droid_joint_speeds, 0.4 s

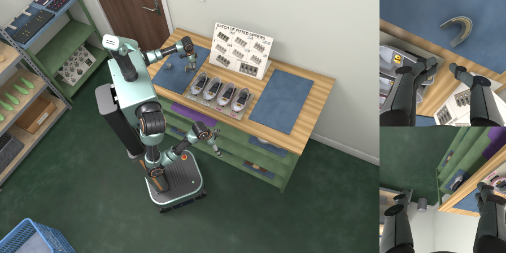R joints -21 9 140 7 -97 -67, 362 -253 200, 37 0 -93, 26 96 10, 126, tips 0 -75 146, 12 74 147, -12 74 147. L joints 1 34 94 35 -90 -114, 445 421 102, 9 -1 -100, 44 90 3, 24, tips 0 21 146, 12 -20 147, -12 -20 147. Torso joints 910. Base. Camera 157 -976 1726, 5 50 -86, 94 -33 -14

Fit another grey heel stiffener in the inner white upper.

[0.01, 0.00, -0.01, 0.00, 0.00, 0.00, 0.00, 0.000, 0.000, 0.000, 0.000, 0.000, 0.000, 0.000, 0.000, 0.000, -0.15, 0.52, -0.33, 0.80, 0.25, 0.86, 0.81, 0.000, 0.000, 0.000, 0.000, 0.000, 0.000, 0.000, 0.000, 0.000, 0.000, 0.000, 0.000, 0.000]
